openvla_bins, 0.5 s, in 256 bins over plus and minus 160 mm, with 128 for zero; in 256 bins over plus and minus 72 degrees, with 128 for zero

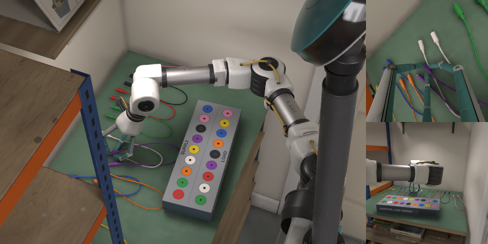R -223 98 1788, -40 59 70, 91 19 36, 12, tips 0 -15 197, 9 6 197, -10 6 198. Base. Camera 1486, -1 -61 -79

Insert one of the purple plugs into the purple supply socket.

127 116 114 128 122 133 0 128 133 127 122 125 126 134 125 126 128 128 128
